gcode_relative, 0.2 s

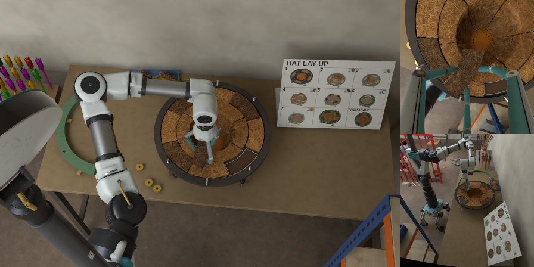R -79 -582 162, 1 0 -100, -100 -8 -1, 63, tips 0 -37 199, 33 19 199, -33 19 199. Base. Camera -336 156 1748, 17 -44 -88, -95 -31 -2

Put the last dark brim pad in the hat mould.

G91 G1 X-54.6 Y-5.3 Z-4.0 A0.1 B-0.1 C-14.4 S47.7
